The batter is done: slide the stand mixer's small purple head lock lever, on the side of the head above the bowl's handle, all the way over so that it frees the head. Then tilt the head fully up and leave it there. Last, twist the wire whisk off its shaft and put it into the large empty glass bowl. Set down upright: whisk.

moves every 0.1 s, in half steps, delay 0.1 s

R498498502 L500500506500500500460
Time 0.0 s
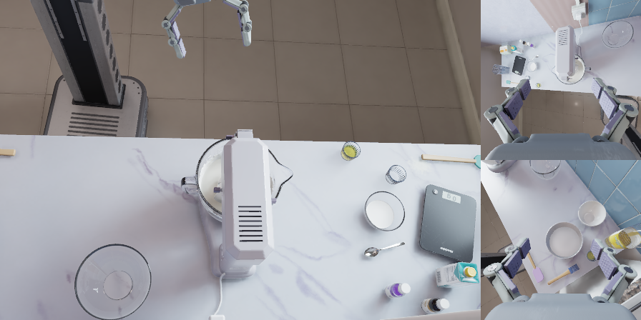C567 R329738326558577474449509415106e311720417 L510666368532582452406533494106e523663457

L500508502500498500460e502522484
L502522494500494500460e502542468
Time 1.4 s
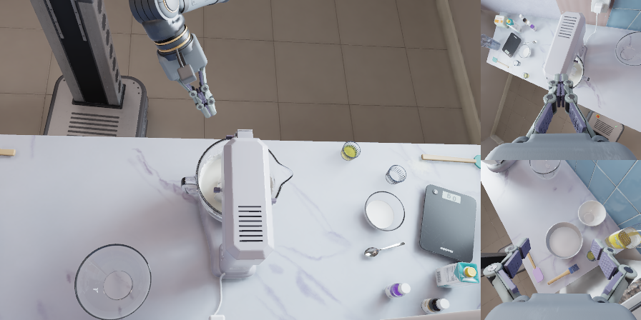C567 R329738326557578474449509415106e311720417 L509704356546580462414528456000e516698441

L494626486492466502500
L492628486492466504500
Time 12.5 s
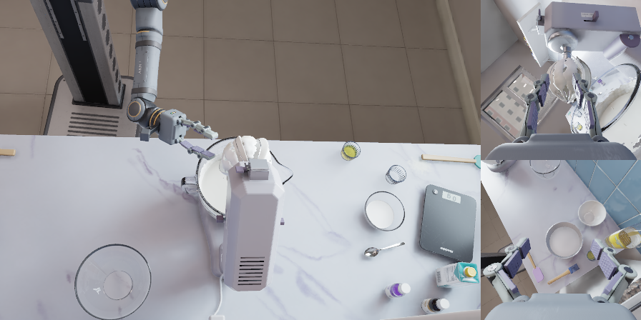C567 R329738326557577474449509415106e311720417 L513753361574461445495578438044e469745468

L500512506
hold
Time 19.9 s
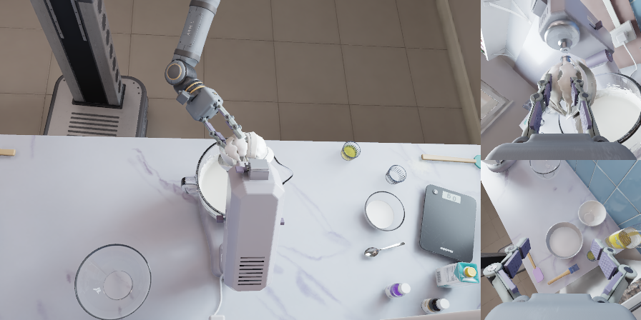C567 R329738326557577474449509415106e311720417 L527746362558490419440562450031e509713479

hold
hold
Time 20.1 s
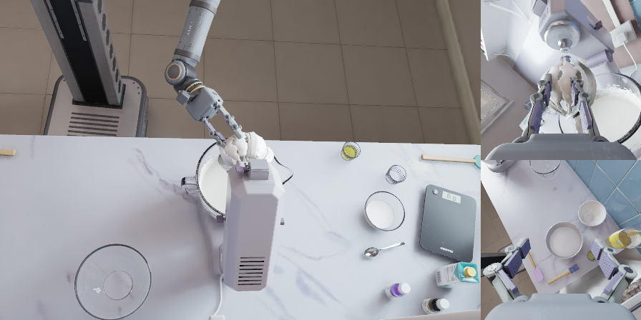C567 R329738326557577474449509415106e311720417 L527746362558490419440562450031e509713479

hold
hold
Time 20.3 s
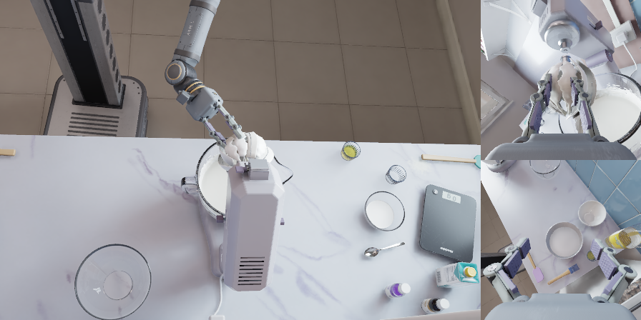C567 R329738326557577474449509415106e311720417 L527746362558490419440562450031e509713479

hold
hold
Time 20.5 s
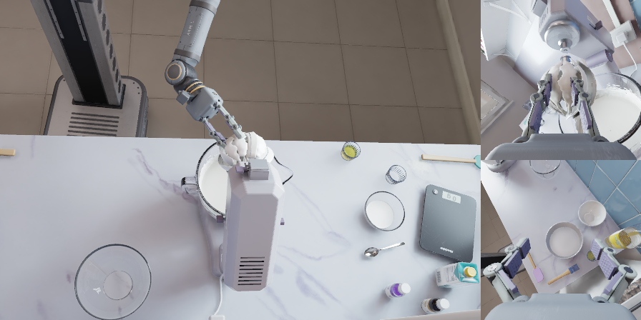C567 R329738326557577474449509415106e311720417 L527746362558490419440562450031e509713479

hold
L496494504494500504500
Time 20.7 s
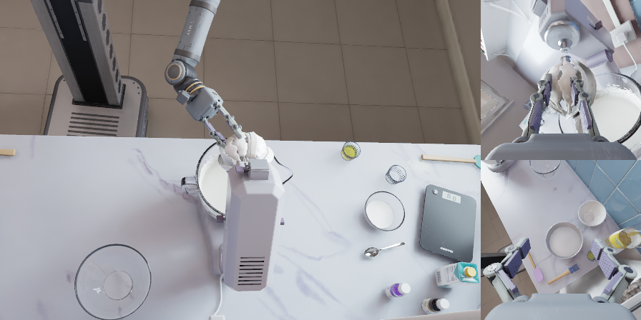C567 R329738326557577474449509415106e311720417 L527746362558490419440562450031e509713479

L494492502490498510500
L490490502484496520500
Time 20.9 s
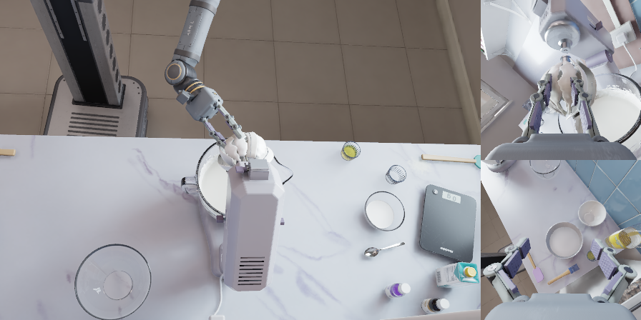C567 R329738326557577474449509415106e311720417 L527746362558490419439560449031e509713479

L486488502480494528500
L482486502476494534500
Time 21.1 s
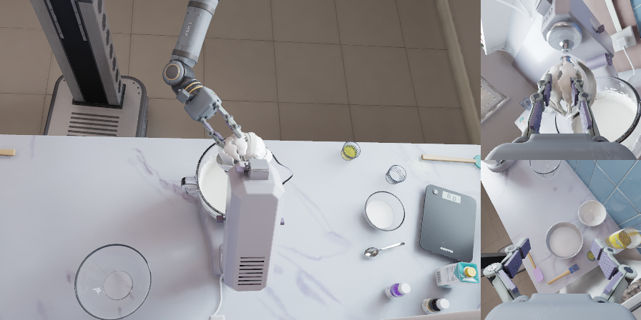C567 R329738326557578474449509415106e311720417 L526745362560490421435552444031e507716479

L482486502474494536500
L480486500472494538500
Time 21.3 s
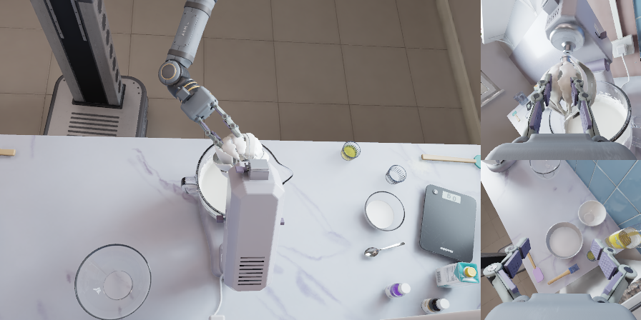C567 R329738326557578474449509415106e311720417 L524745362563492423431540440031e506718479

L480488500470494538500
L478490498470494538500
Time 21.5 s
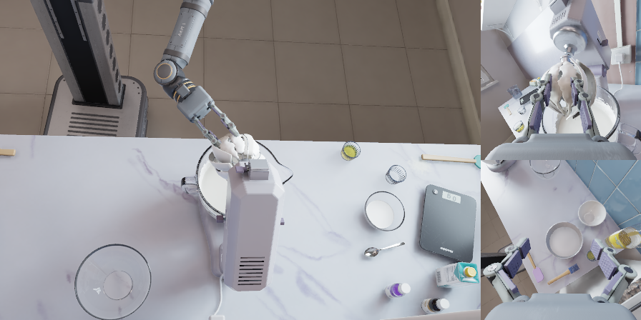C567 R329738326557577474449509415106e311720417 L523744362565493425429527435031e504720479

L478490498472494538500
L478492496472496538500
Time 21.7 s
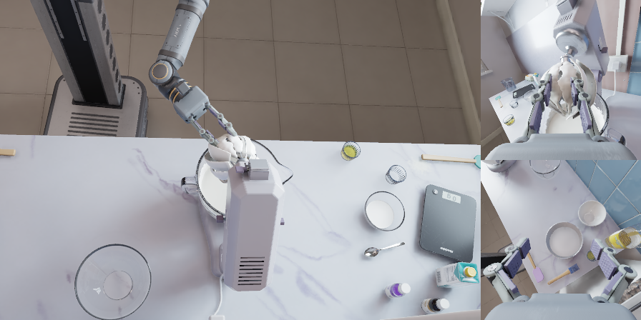C567 R329738326557578474449509415106e311720417 L521743362567493426428516433031e502722479

L478494496472496538500
L476496494472496538500
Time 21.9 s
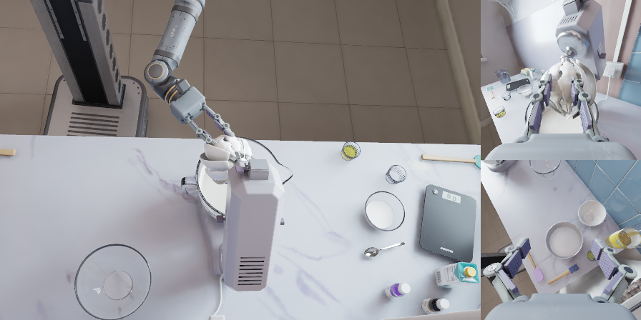C567 R329738326557577474449509415106e311720417 L519743361569496428428503431031e500724479

L474496494472496538500
L474498492474496540500
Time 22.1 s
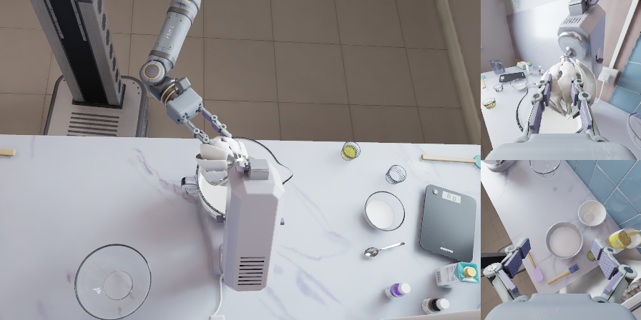C567 R329738326557578474449509415106e311720417 L517743360571498429430486430031e496729479

L472498490472496540500
L472500486474496540500
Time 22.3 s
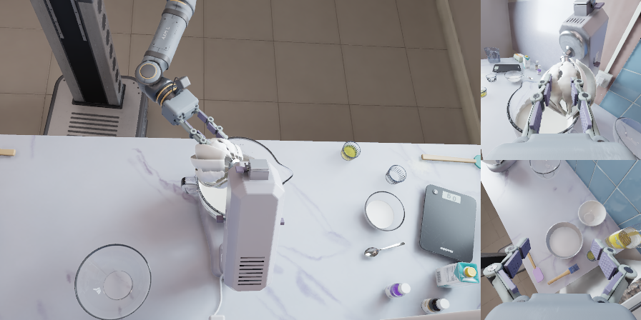C567 R329738326557577474449509415106e311720417 L515743359571501430432475431031e494730478

L472502484474496540500
L470504482474496540500
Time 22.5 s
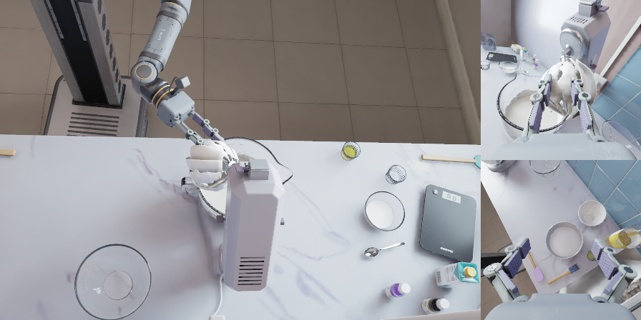C567 R329738326557577474449509415106e311720417 L512744358572505431438459433031e489734477

L470504480474496540500
L468506478474496540500
